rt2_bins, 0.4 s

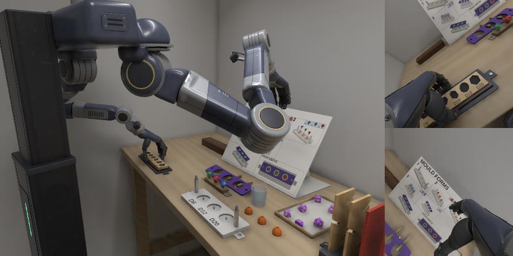R 525 -273 292, 0 0 -100, 100 0 0, 96, tips 15 -12 123, 21 106 124, 4 106 125, -13 107 122, -28 104 102. L 368 189 28, -3 -9 -100, -94 33 0, 56, tips 15 -11 124, 21 -81 126, 4 -83 125, -13 -81 122, -27 -82 109. Base. Camera -293 -759 469, 66 70 -26, 72 -69 -1

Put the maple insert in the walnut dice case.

0 128 128 128 128 128 128 0 128 128 128 128 128 128 128 128 128 128 128 128 128 128 128 128 128 148 128 128 128 110 128 127 128 128 128 128 128 128 128 128 128 128 128 128 128 128 128 128
